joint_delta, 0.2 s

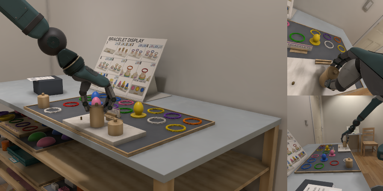R joints -16 1 134 7 16, 477 143 884, -1 17 -99, 100 6 0, 36, tips 15 18 124, 24 69 126, 6 71 125. Torso joints 488. Base. Camera 551 -781 1135, 7 97 -23, 100 -7 0

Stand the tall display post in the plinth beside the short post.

R506493519474581485t501520496i499490498m500491497 B500500500
